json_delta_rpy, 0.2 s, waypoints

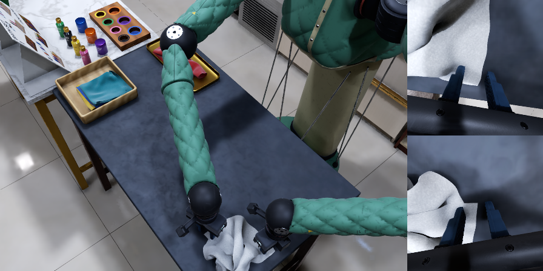R 761 351 13, -2 4 -100, 39 -92 -5, 33. L 627 484 13, 3 0 -100, -100 -5 -3, 33. Base. Camera 992 712 1104, -30 -50 -81, -86 51 0

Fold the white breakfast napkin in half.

{"right": {"position": {"x": -0.9, "y": 1.6, "z": -1.8}, "rotation": {"roll": 0.0, "pitch": 0.1, "yaw": 0.0}, "grip": 0.24}, "left": {"position": {"x": 1.1, "y": 0.2, "z": -1.7}, "rotation": {"roll": -0.1, "pitch": 0.1, "yaw": 0.0}, "grip": 0.26}}
